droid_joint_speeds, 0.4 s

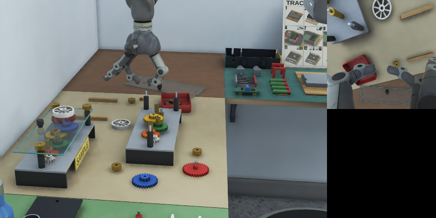R joints -4 60 -9 89 5 37 -3, 648 -26 90, -1 0 -100, 94 -33 -1, 28, tips 0 -27 158, 30 123 159, 0 24 160, -30 124 158. Torso joints 899. Base. Camera 400 1452 603, 11 -92 -37, -99 -13 1

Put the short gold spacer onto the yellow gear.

[0.28, 0.36, -0.03, -0.43, 0.05, 0.08, -0.02, 0.82, 0.000, 0.000, 0.000, 0.000, 0.000, 0.000, 0.000, 0.000, 0.000, 0.000, 0.000, 0.000, 0.000, 0.000, 0.000, 0.000]
